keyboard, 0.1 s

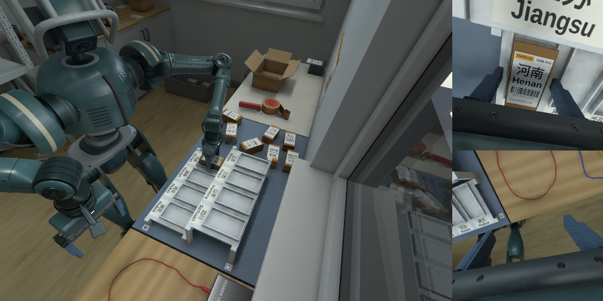R -273 547 247, 0 100 0, -50 0 -86, 110. L -18 768 687, 0 100 2, -40 2 -92, 76. Base. Camera 1617, 4 72 70, 100 -5 0

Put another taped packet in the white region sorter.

L> d1 r12 w3
